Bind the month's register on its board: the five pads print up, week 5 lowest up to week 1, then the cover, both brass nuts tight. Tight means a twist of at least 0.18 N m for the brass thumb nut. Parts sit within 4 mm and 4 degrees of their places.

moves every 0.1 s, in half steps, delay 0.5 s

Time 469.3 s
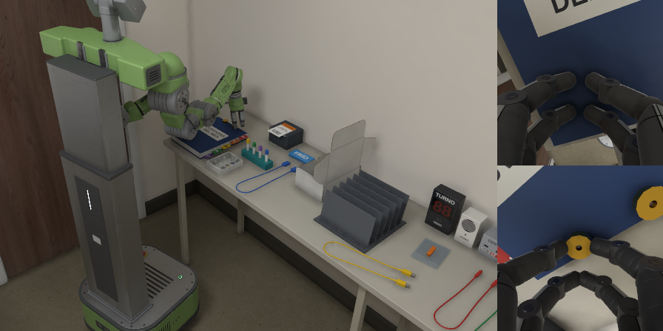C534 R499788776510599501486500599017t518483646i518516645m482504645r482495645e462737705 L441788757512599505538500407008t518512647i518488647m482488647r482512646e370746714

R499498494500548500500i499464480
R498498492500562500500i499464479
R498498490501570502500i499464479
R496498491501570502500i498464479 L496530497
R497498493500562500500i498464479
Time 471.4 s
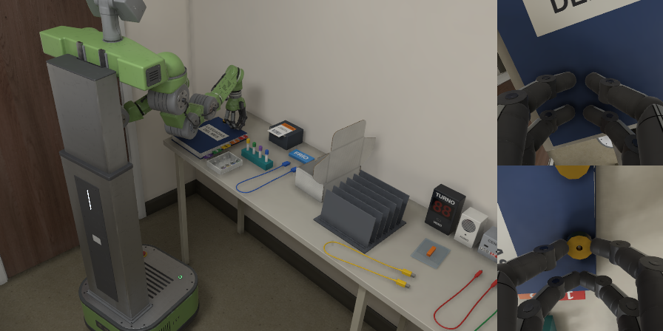C534 R497788771505599491584500554018t518483645i518516646m482504645r482495645e463728706 L441788757512599505538500407008t518512647i518488647m482488646r482511646e370746714

Ri497463479
Ri497463479 Lm500496504
R500500500501504502500i497463479
R498500501501516502500i497463479 Lr500507504
R496498500500530500500i497463479 Lm500495503
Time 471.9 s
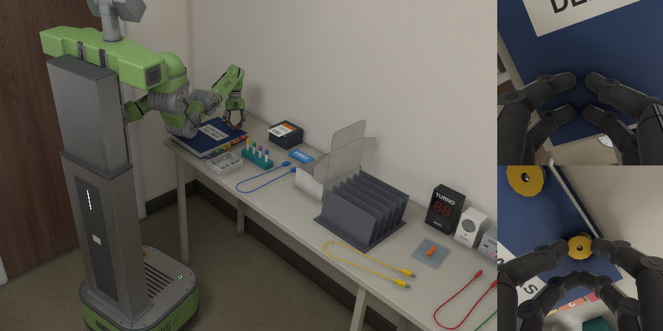C534 R495788771502599490599500516018t518483645i518517646m482504645r482495645e463725707 L441788757512599505538500407008t518512647i518488647m482488646r482511646e370746714

R494498501500548500500i497463479
R490500502500562500500i497463479 Lm500494503
R490500502500570500500i497463479
R490498502500570500500i497463479 Lr500507503
R491498504500562500500i497463479 Lm500494503
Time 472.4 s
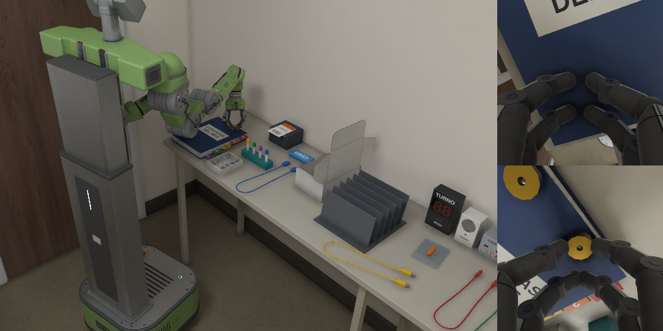C534 R494788771500599490600500505018t518483645i518517646m482504645r482495645e464724707 L441788757512599505538500407008t518512647i518488647m482489647r482512647e370746715

R493500503500550500500i497463479
R495500503502532499500i496463479
Ri496462478e498546496 Lm500493503
Rt500523488i496462478e497548499
R496502495i496462477
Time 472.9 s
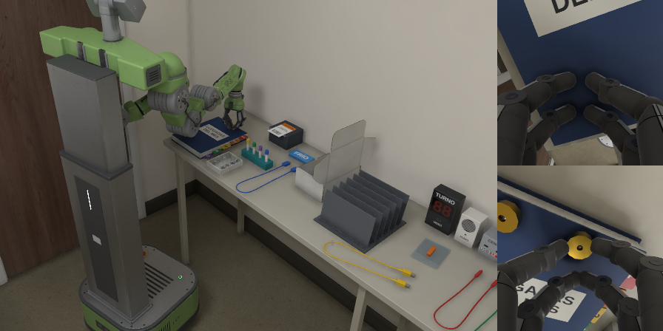C534 R492788771495599491588500452018t517483646i518517646m482504645r482495645e464720707 L441788757512599505538500407008t518512647i518488647m482489647r482512647e370746715

Rt499517491i500467480m500466476r500534477 Lm500493503
Rt499511495i500475487m500477485r500523485 Lm500493503
Rt499498501i500494497m500500497r500501497
R494508496497498504500t499489503i500507501m500517501r500484501
Rt499487503i500510501m500519501r500482501
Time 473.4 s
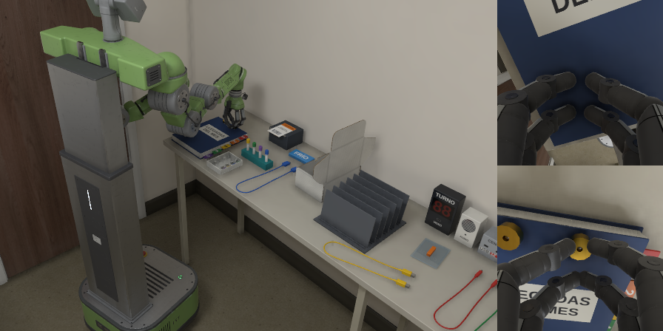C534 R492786772495600493580500439010t519489643i518514645m482504645r482495645e464719707 L441788757512599505538500407008t518512647i518488647m482488646r482512646e370746714

Rt499486504i500511502m500516502 Lr500507504
R496508497498496501500i500509502r500492501
R500502500500488500500t500499501i500504501 Lm500493504
R504500498500474500500t500502499i500499500
R507500497500450500500 Lr500508504
R510502493500424500500
R513502494500402500500
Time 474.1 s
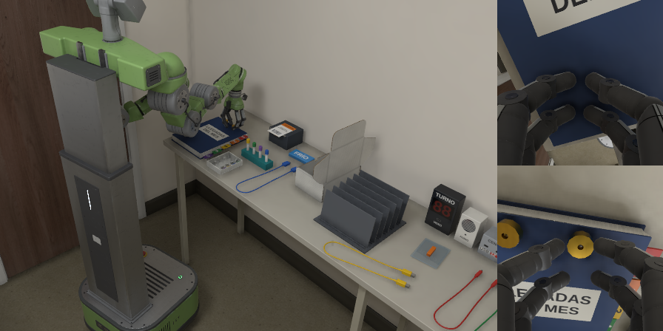C534 R492787772494599492580500440030t518477646i518522646m482520646r482479646e464719707 L441788757512599505538500407008t518512647i518488647m482488646r482512646e370746714

R514500498499390498500
R516500501499384498500
R518502505500384500500
R517502508500386500500
R513502509500390500500
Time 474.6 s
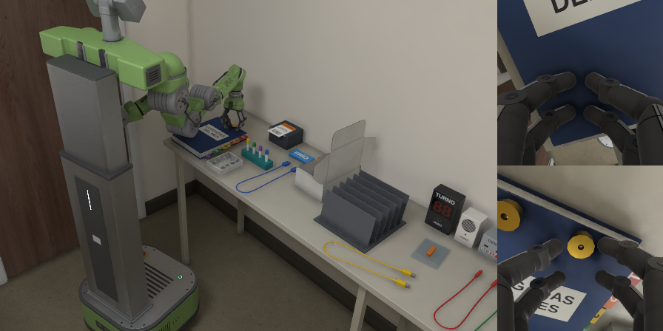C534 R493787771497600491595500470032t518477646i518524647m482523646r482477647e464720707 L441788757512599505538500407008t518512647i518488647m482488646r482512646e370746714

R510500511499410498500
R508502507499434498500
R504500505500464500500
R502502504 Lm500492504
hold
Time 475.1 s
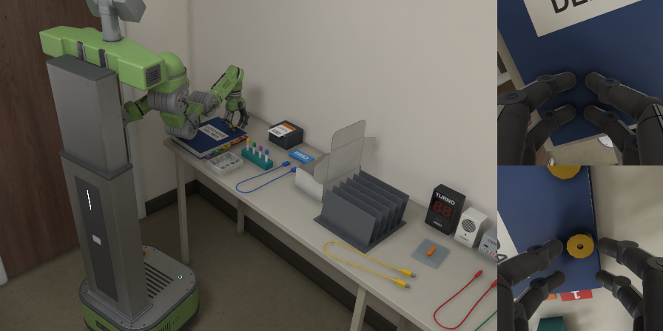C534 R497787772507600493571500571031t518477646i518524647m482523646r482477647e462728705 L441788757512599505538500407008t518512647i518488647m482488646r482512646e370746715

hold
R500500500
Lr500508505
Rt500502500i500497500m500498500r500503500
Rt500504500i500495500m500495500r500505500
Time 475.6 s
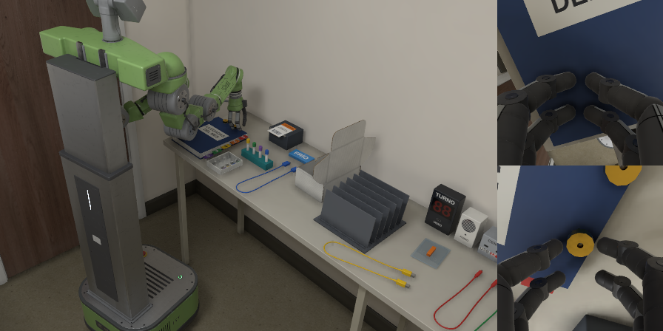C534 R499787773510599497537499593031t518477646i518524647m482523646r482477647e462730705 L441788757512599505538500407008t518512647i518488647m482488646r482512646e370746714

Ri500495500r500505500 Lr500509504
Rt500504500i500495500m500495500r500505500
Rt500504500i500494500m500495500r500505500 Lr500510504
Rt500504500i500499500m500495500r500505500
Rt500499500i500500499m500495500r500505500
Rm500495500r500505500 Lr500510504
Rm500495500r500505500
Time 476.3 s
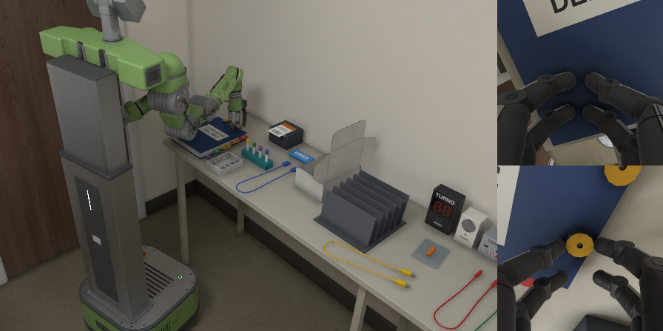C534 R499787773510599497538499593025t518480646i518520647m482520646r482480647e462730705 L441788757512599505538500407008t518512647i518488647m482488647r482511647e370746715

Rm500495500r500505500
Rm500495500r500505500
Rm500495500r500505500 Lr500510504
Rt500501499m500499499r500502499
Rt500511496i500484494m500486492r500515492
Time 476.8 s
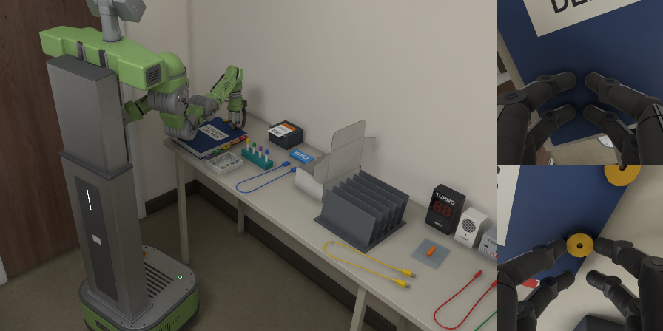C534 R499787773510599497538499593024t518480647i518520647m482512647r482488647e462730705 L441788757512599505538500407008t518512647i518488647m482488647r482512647e370746715

Rt500521491i500470486m500473483r500528483
Rt500527487i500462478m500465475r500535475 Lr500511504
Ri500463479m500466476
hold
hold
R500498500500502500500
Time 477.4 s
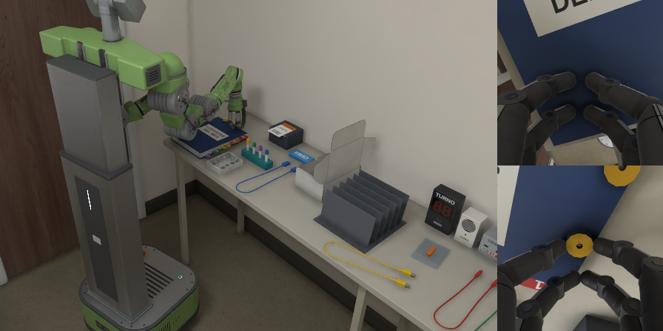C534 R499788773510599497538499593020t518482646i518518646m482506645r482494645e462730705 L441788757512599505538500407008t518512647i518488647m482488647r482512647e370746715

R500498500500508500500
R499500498500520500500 Lm500491504
R498498496500532500500
R496498497500538500500
R496500497500536500500
R496500500501524502500
Lm500490504
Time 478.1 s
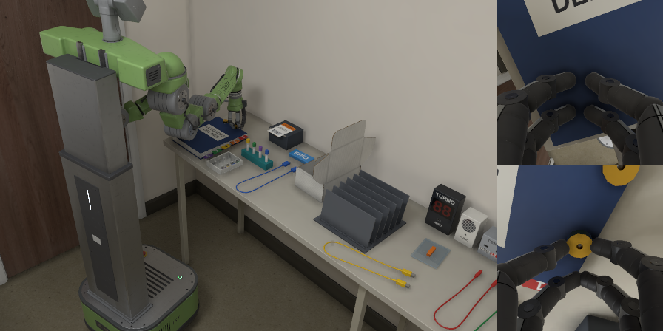C534 R498788773510599496543500590018t518483646i518517646m482505645r482495645e462730705 L441788757512599505538500407008t518512647i518488647m482489647r482512647e370746715

Lm500490503
hold
Rt501520491i499472487m500474484r500527484 Lr500511504
Rt500507498i500490497m500490496r500510496 Lr500511504
Rt500499500i500501500m500501500r500499500 Lm500491504
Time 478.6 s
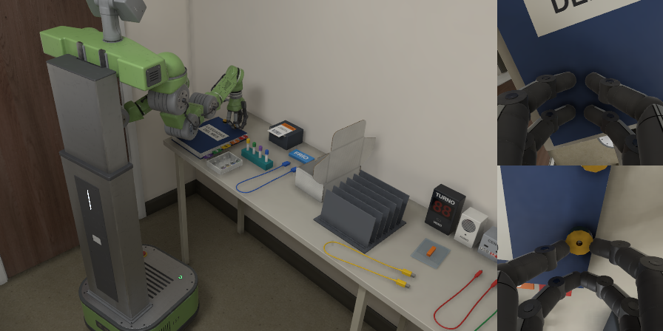C534 R499788771508599494563500578016t517484645i518516645m482505645r482495645e463728705 L441788757512599505538501407008t518512647i518488647m482488647r482512647e371746715

Rt500499500m500501500
R495500504t500499499i500501499m500501499r500499499 Lr500512504
Rt500499499i500501499m500501499r500498499
R497500504500498500500t501495500i500505500m500507500r500493500 Lr500512505
R499500503500494500500t501493500i500508501m500514501r500486501 Lm500491505
R501500502500488500500t501493501m500514502r500486501 Lr500511505
R503500501500474500500t501498501i500503501m500510501 Lm500490505
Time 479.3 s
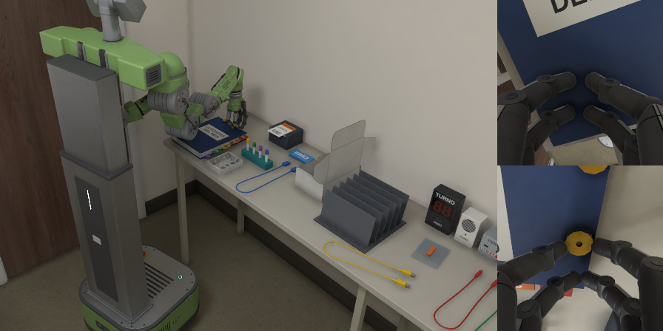C534 R498787772508599494563500578022t517480646i518519646m482507645r482493646e463728705 L441788757512599505538500407008t518512647i518488647m482488646r482512646e370746714

R504502503500464500500t501502500i500498500
R504502505500464500500t500504500m500503500
R504502505500470500500r500499500
R502500504500482500500i500499500
Lm500489505
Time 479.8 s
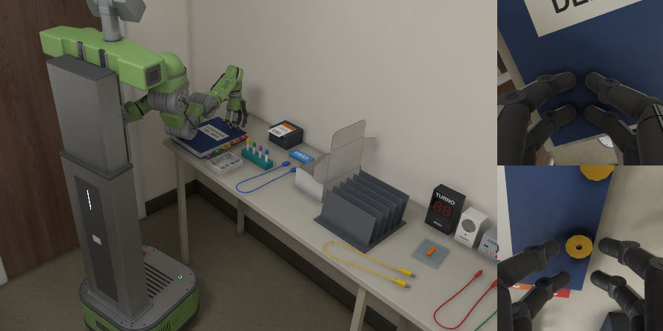C534 R498787773509599495555500583037t518473646i518526646m482521646r482479646e462728705 L441788757512599505538500407008t518512647i518488647m482489646r482513646e370746715

hold
Lr500510505
hold
R500502500 Lm500488505
hold
